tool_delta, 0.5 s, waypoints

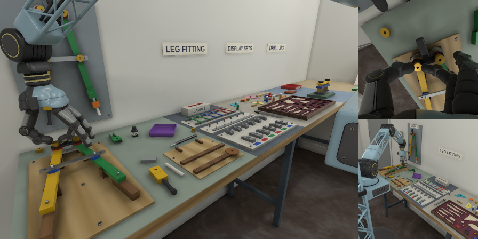R -391 238 521, 2 100 0, 97 -2 23, 15, tips 0 -21 158, 30 94 176, 0 17 160, -30 96 176. Camera 297, -1 33 95, 100 4 0

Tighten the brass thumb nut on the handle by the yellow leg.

R497500503497500493502t500499500i500500500m500501500r500500500
